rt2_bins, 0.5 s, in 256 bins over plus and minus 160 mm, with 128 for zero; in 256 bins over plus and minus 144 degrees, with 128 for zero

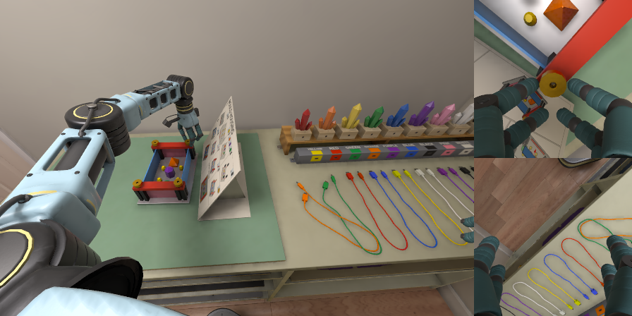R 432 -339 274, 0 0 -100, 24 97 0, 112, tips 19 -66 131, 19 66 131, -19 66 131, -19 -66 131. L 575 469 116, 0 0 -100, 37 93 0, 30, tips 18 23 131, 19 -23 131, -19 -12 127, -19 12 127. Base. Head 27 45. Camera 127 37 604, 63 32 -71, 45 -89 0

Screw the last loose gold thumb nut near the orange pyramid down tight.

0 128 128 128 128 128 128 0 128 128 128 128 128 128 128 128 128 128 128 128 122 143 128 128 128 185 184 128 128 128 128 127 128 128 123 129 128 133 130 128 128 128 128 128
